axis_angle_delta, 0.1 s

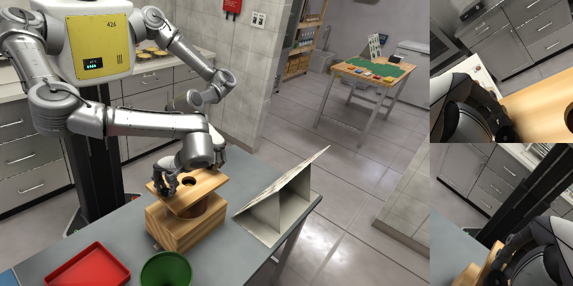R 602 -82 257, -1 1 -100, -100 -3 1, 25, tips 15 29 134, 26 71 136, 6 70 135, -12 46 60. L 599 118 257, 0 0 -100, -96 -26 0, 25, tips 15 -30 134, 26 -72 136, 7 -71 136, -11 -46 60. Base. Camera 1099 -468 865, -53 64 -56, 72 69 10

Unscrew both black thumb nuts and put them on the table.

right position: 0.0 -0.1 0.0; rotation: -0.17 -0.14 -0.97 3.1; gripper: 2.6; thumb: 0.0 0.0 0.0; index: 0.0 0.1 0.0; middle: 0.0 0.1 0.0
left position: -0.1 0.0 0.0; rotation: -0.01 0.02 -1.00 2.5; gripper: 2.6; thumb: 0.0 0.0 0.0; index: 0.0 -0.1 0.0; middle: 0.0 -0.1 0.0; ring: 0.0 0.1 0.0
